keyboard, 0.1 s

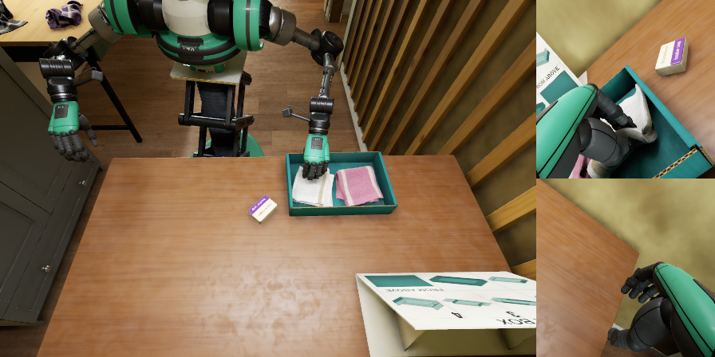R -512 605 494, 12 97 -22, 10 -23 -97, 53, tips 15 13 124, 21 81 125, 4 82 125, -13 81 121, -28 83 110. L 126 732 492, -5 97 -22, 12 22 97, 4, tips 11 -31 124, 22 -49 125, 4 -51 127, -13 -49 122, -28 -49 110. Base. Camera 774, 0 84 55, 100 0 0

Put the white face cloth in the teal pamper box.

L> x4
